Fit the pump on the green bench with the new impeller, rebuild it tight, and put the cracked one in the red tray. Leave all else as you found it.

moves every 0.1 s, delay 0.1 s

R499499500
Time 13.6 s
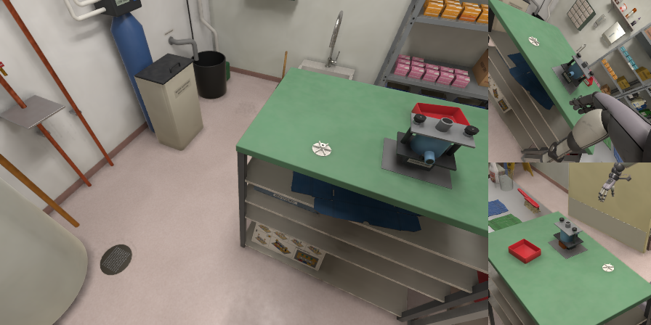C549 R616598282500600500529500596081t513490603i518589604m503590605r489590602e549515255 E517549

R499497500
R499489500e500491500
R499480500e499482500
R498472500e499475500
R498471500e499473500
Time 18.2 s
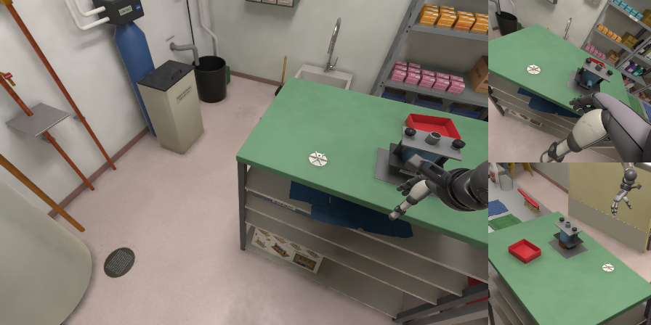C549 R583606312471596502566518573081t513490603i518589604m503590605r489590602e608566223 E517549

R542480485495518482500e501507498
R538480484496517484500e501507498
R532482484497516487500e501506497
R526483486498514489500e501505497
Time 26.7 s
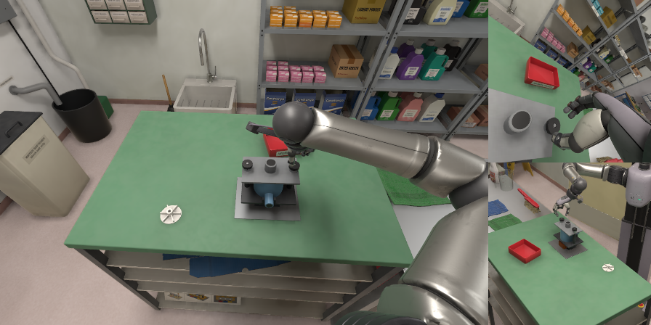C548 R532610349500600500559500581037t513515604i520564605m505564605r491534556e585571295 E478548

R499517500
R499516500
R499513499
R500508499
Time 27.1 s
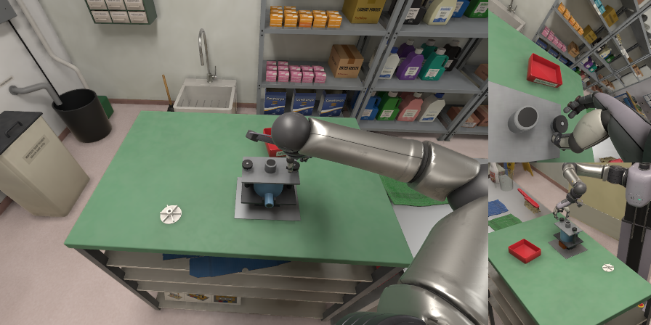C548 R532616349500600500559500581037t513515604i520564605m505564605r491534556e585572295 E478548

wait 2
R499500499
hold
Rt500501500i500499500
Rt500505500i500495500m500496500
R498499499
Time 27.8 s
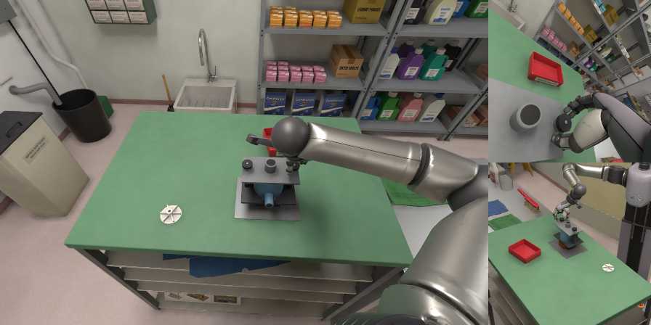C548 R532617349500600500559500581036t513515604i520563605m505564605r491534556e585572295 E478548

Rt500504500i500495500m500496500
Rt500504500i500495500m500496500
Ri500495500m500496500
Rt500504500i500495500m500496500
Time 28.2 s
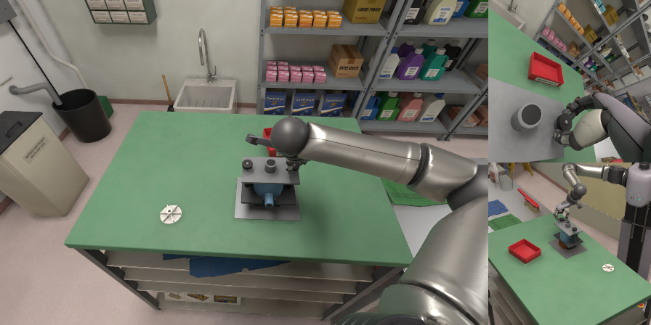C548 R532617349500600500559500581025t513521604i520557606m505559605r491534556e585572295 E478548

Rt500499500i500500499m500496500
Ri500500499m500496500
Rt500505499i500496499m500499500r500500499
Rt501513497i499492499m500496498r500500498
Rt501516496i499490498m500494497r500500497
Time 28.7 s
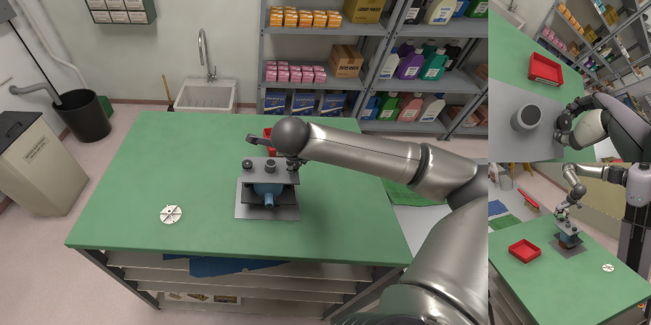C548 R532617349500600500559500581022t513521604i520556605m505556605r491534556e585572295 E478548

hold
Rm500494498r500500498
Rr500500498
Rr500500498
Ri498490497r500500498
hold
Rt502514496r500500498
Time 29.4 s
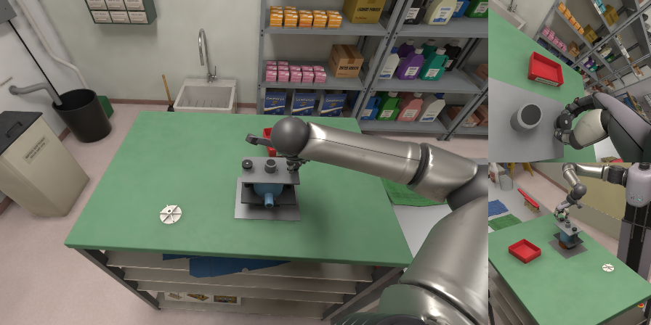C548 R532617349500600500559500580020t512522604i520555605m505555605r492534550e585572295 E478548

R499499500500495500500
R499499500500475500500r500501498
R499499499500453500500
R499499499501438500500
R499499499501433500500
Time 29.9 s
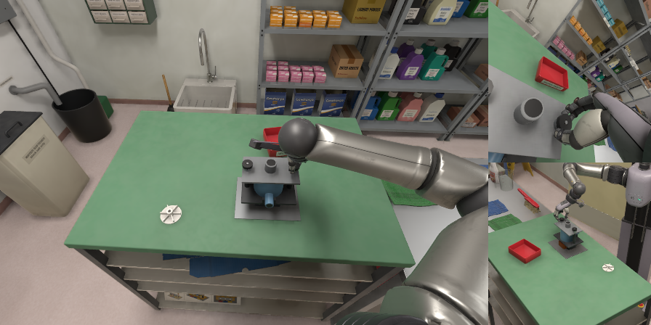C548 R532617349500600499530501595020t513522604i520555605m505555605r491535548e592574286 E478548

R499499499501432500500t502516496r500501499
R499499499501436500500t502519494i498488496m500493497
R499498499501455501500t502521493i498487496m500492497r500501499
R499498499501476501500t502520493
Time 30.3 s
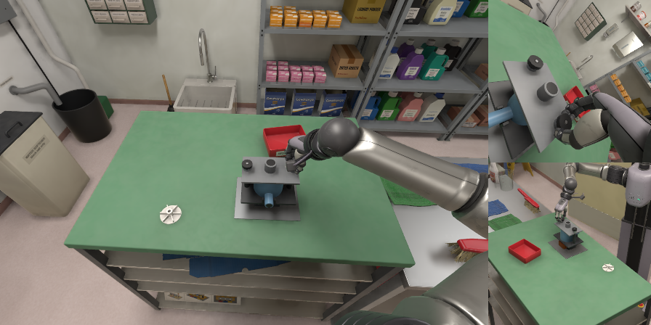C548 R532617349501600500456500590020t513523604i520555605m505555605r491536547e597577277 E478548

Rt502517495i499488497m499493498
Rt502514496i499490497m499495498
hold
hold
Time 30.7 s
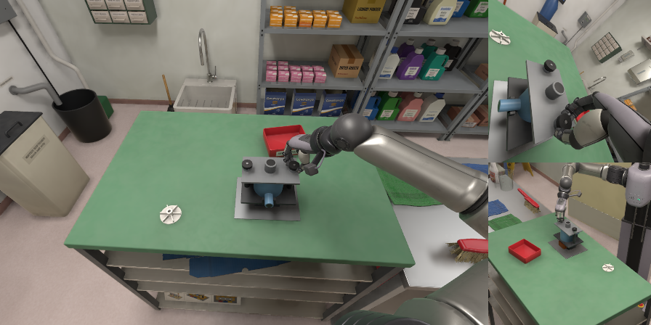C548 R532617349500600501445499583022t513521604i521557606m504556605r491536547e598577276 E478548

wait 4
R499499498t501507498i499495498m500497499
Rt501500500i500499500m500499500
Rt500499500i500501500m500501500
Rt500497500i500503500m500503500
Rt500496500i500504500m500504500
R499499499t500493500i500508500m500508500r500499502
Rt500493500m500508500r500499504
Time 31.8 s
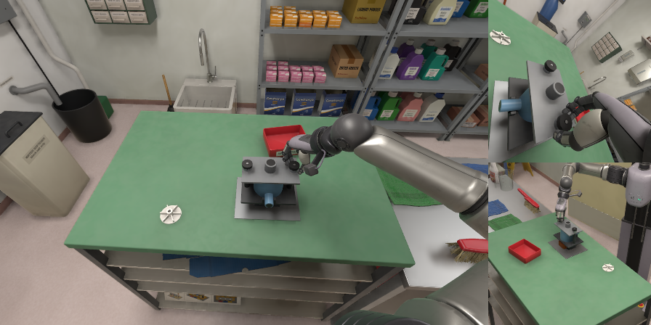C548 R532617349500600500445500583031t512517604i521561606m504561605r491536547e598577276 E478548

Rm501505500r500499504
Rt500498500r500499505
Ri499500500r500499504
R497499502r500499504
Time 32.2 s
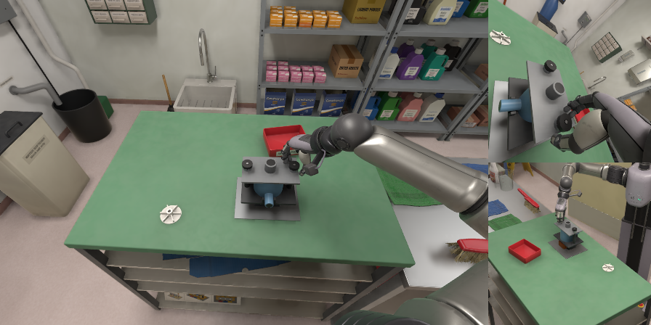C548 R532617349500600500445500583040t512513604i520566606m505565605r492534553e598577276 E478548

R494498507
R495498511
R500498514
R503499516
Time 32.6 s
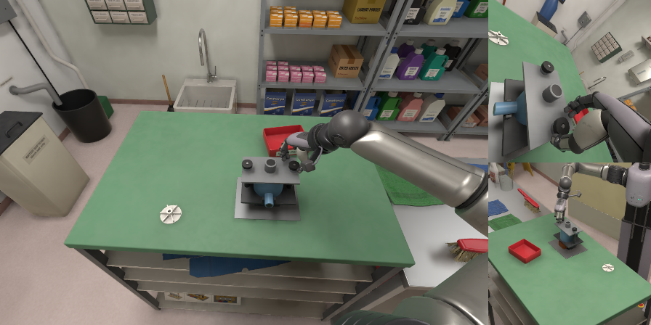C548 R531616352500600500444500583042t513511604i520566606m505565605r492534556e596576279 E478548

R502499518
R496499518t499504500
R489499516t499506500
R483499511
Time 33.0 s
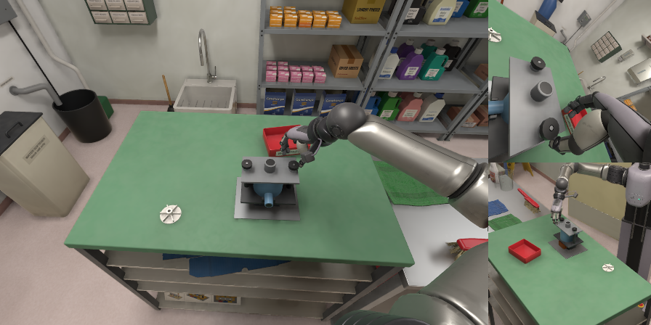C548 R531616358500600500444500583044t511509604i520566606m505565605r492534556e594575283 E478548

R480499504t502507500
R480499496
R483500489t505504500
R488500484t505501500
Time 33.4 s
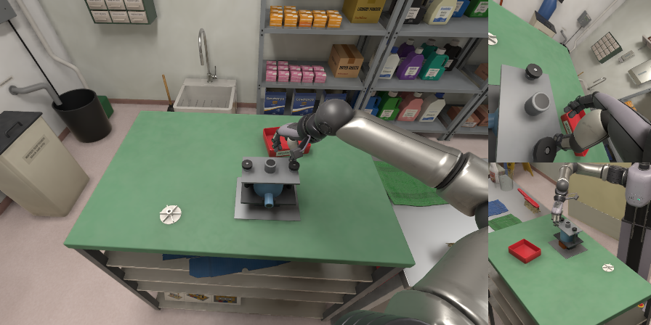C548 R525616358500600500444500583036t511517604i520566606m505565605r492534556e592574286 E478548

R496499481t504499500
R503499482t501497500
R509499484t499496500
R514499489t498495501
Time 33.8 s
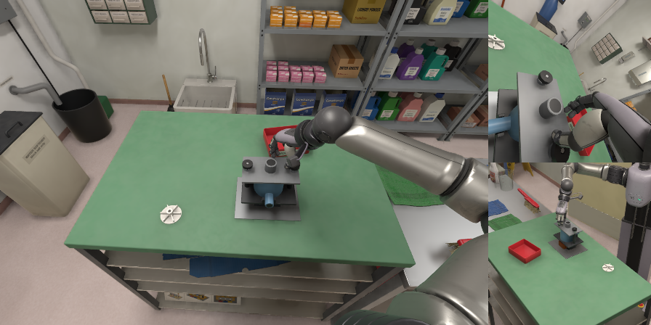C548 R525616352500600501445499583035t516518604i520566606m505565605r492534556e594575283 E478548

R517500495t497494501
R518500502t496494500
R516500510t494495500
R511500516t493498500
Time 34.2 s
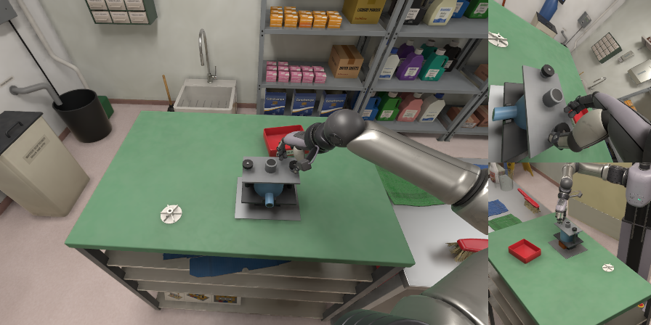C548 R530616352500600500445500583043t515510605i520566606m505565605r492534556e596576280 E478548

R504499519
R496499518t496503499
R489499515t499504499
R484499509t502503500
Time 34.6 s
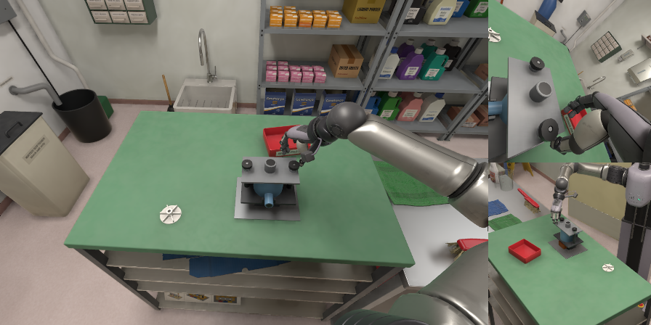C548 R531616358500600500444500583043t509510604i520566606m505565605r492534556e594575283 E478548

R481499503t503503500
R481499496t504503500
R483499489t505503500
R488499483t506500501
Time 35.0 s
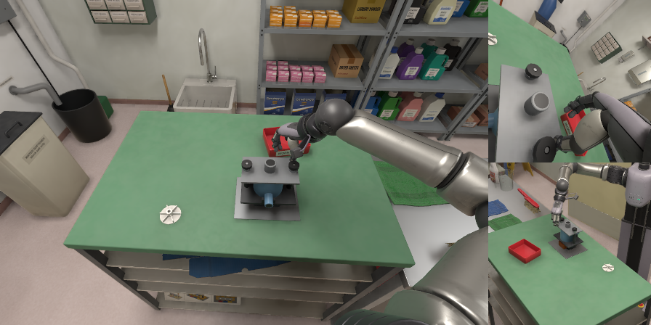C548 R525616358500600500444500583037t509516604i520566606m505565605r492534556e592573286 E478548

R495500480t506498501
R503500481t504496501
R509500483t502495501
R514499489t500494500
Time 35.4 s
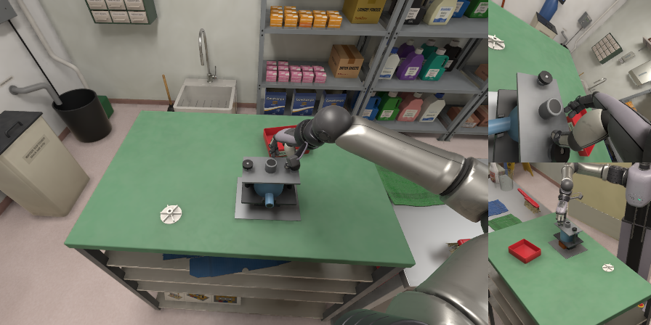C548 R525616352500600500445500583038t516515605i520566606m505565605r492534556e594575283 E478548

R517499495t498496500
R515499500
R510499501t495497500
Rt494499500
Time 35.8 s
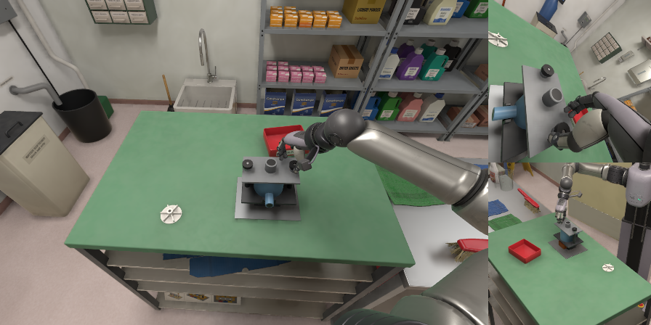C548 R530616351500600500445499583042t516511605i520566606m505565605r492534556e596576280 E478548

hold
Rt495501500
Rt496502499
hold
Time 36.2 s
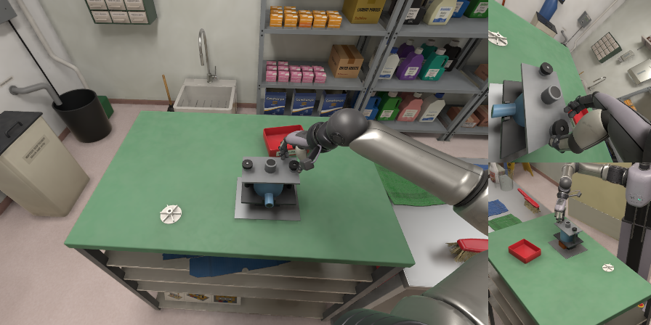C548 R530616351500600500445500583043t512510605i520566606m505565605r492534556e596576279 E478548

Rt497503499
hold
Rt498504500
hold
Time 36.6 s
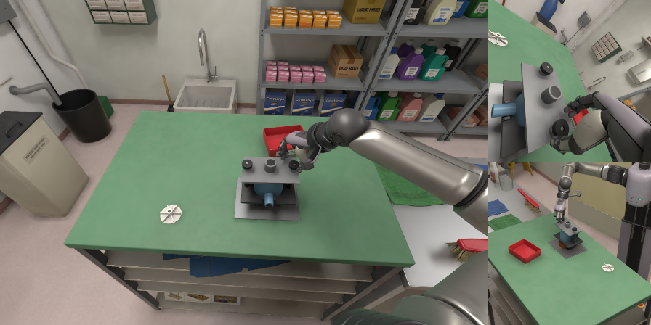C548 R530616351500600500445500583042t511511604i520566606m505565605r492534556e596576279 E478548

R501500503t499505500
R504500508
R505500513
R502500517t499506500
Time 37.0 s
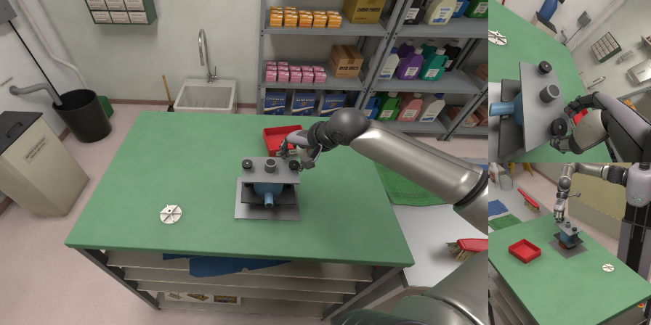C548 R531616353500600501445499583042t511511605i520566606m505565605r492534556e596576280 E478548

R496500518
R489500516t501506499
R484499511
R481499504t503504499
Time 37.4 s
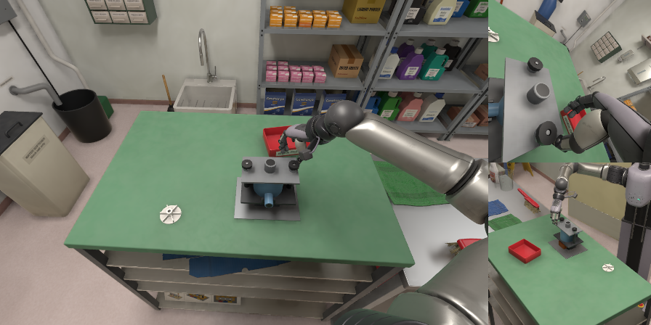C548 R529616358500600500444500583037t510516604i520566606m505565605r492534556e593574284 E478548

R481499497t503501500
R484500490
R489499485t501497501
R495499482t501496501
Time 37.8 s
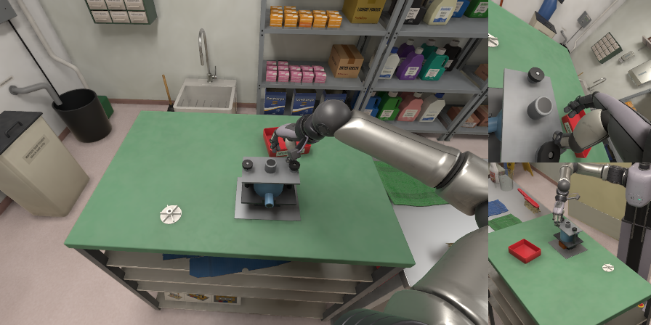C548 R524616357500600500444500583036t513517604i520566606m505565605r492534556e592573286 E478548

R502499482t500495501
R509500484t500494501
R514500488t499493501
R518500494t498493500
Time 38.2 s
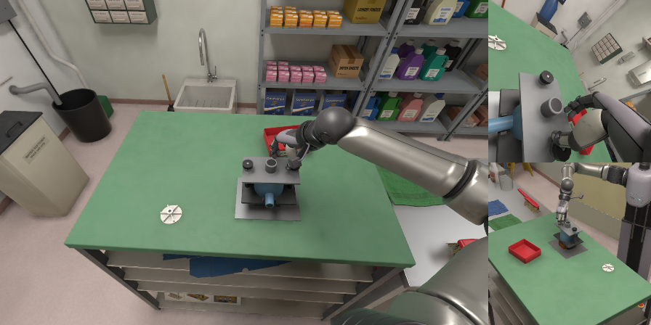C548 R526616352500600501445499583038t515515605i520566606m505565605r492534556e595575282 E478548

R519499501t497494500
R517499509t495495500
R511499514t494498500
R504500518t495501499
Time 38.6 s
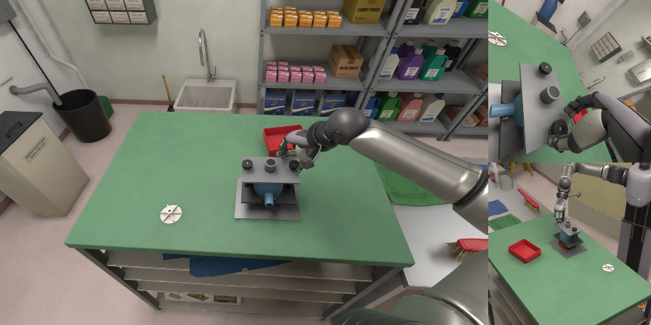C548 R531616353500600500445499583046t514507605i520566606m505565605r492534556e596576280 E478548

R496500518t496503499
R490500515t500504500
R485499510t501505500
R482499504t503505500e493499513
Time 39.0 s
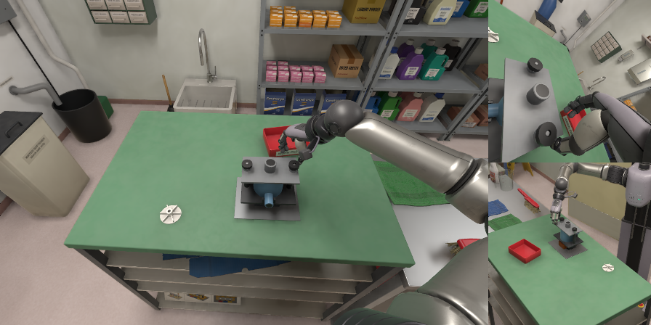C548 R529616358500600500444500583044t509509604i520566606m505565605r492534556e593574284 E478548

R481499497t504505500
R482499490t505505500
R487499484t506501501
R494499480t506499501
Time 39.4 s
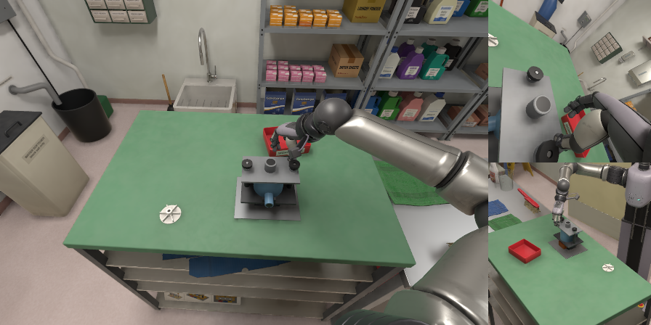C548 R524615357500600500444500583035t511518604i520566606m505565605r492534556e592573286 E478548

R502499480t505496501
R509499483t502495500
R513499489
R516500495t498496500
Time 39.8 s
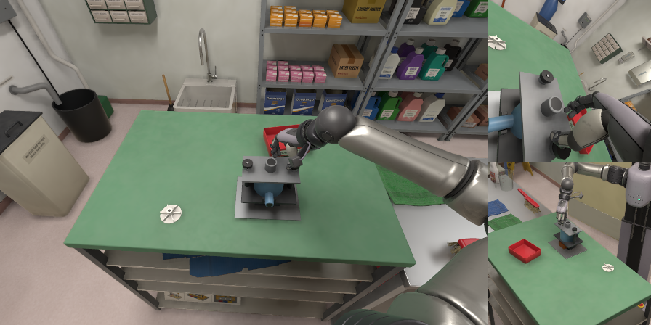C548 R526615351500600501445499583038t517515605i520566606m505565605r492534556e595575282 E478548

R517500502t497496500
R516500508t495496500
R512499514t494498500
R504500518t494501500
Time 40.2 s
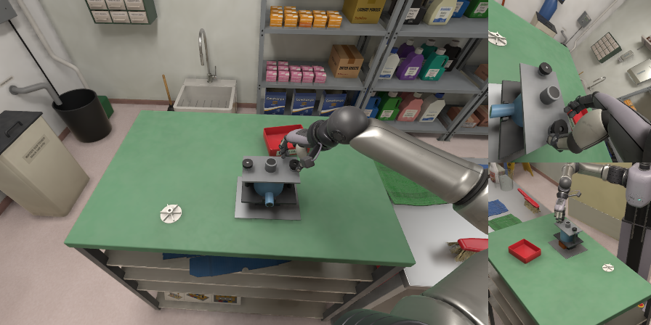C548 R531615353500600500445499583044t516509605i520566606m505565605r492534556e596576280 E478548

R496499519t495503500
R489500516t496505500
R484499511t498506500
R481499504t500507500
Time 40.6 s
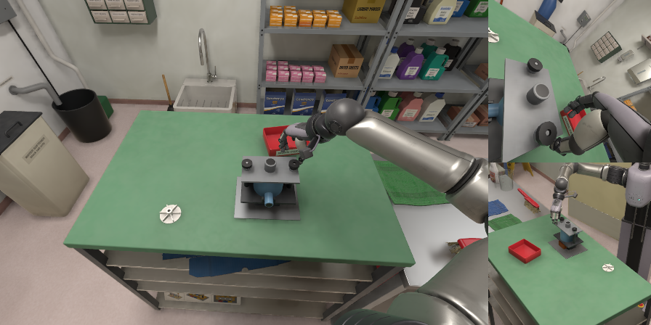C548 R529615358500600500444500583044t508509605i520566606m505565605r492534556e593574284 E478548

R481499497t503506499
R483499490t505505499
R488499485t506502500
R494499481t506499501
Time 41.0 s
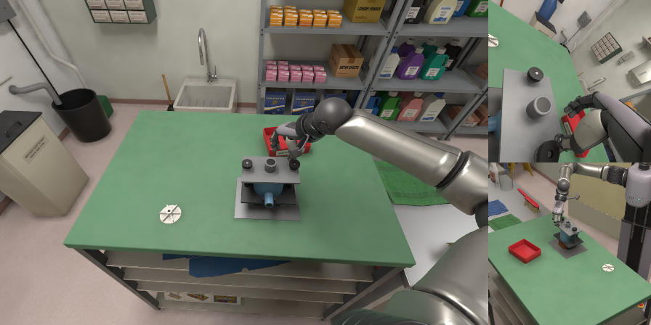C548 R524615357500600500444500583035t510518603i520566606m505565605r492534556e592573286 E478548

R502500481t505497501
R509500483t503495501
R514499488t501495501
R517499495t498494501
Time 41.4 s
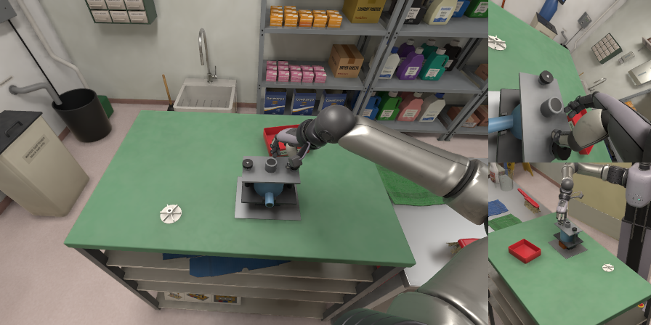C548 R526615351500600500445500583036t517517604i520566606m505565605r492534556e595575282 E478548

R516499499t497494500
Rt496497500
Rt496499499
Rt497501500
